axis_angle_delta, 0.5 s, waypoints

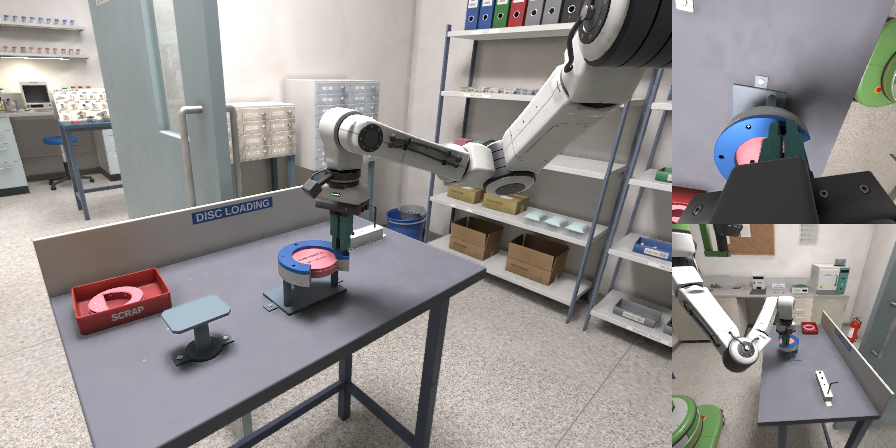R 722 104 119, 0 0 -100, -94 -35 0, 8. Base. Camera 179 585 441, 71 -61 -36, -65 -76 2

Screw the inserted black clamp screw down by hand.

position: 0.0 0.0 0.0; rotation: 0.00 0.00 -1.00 17.2; gripper: 2.3
base: 0.0 0.0 0.0
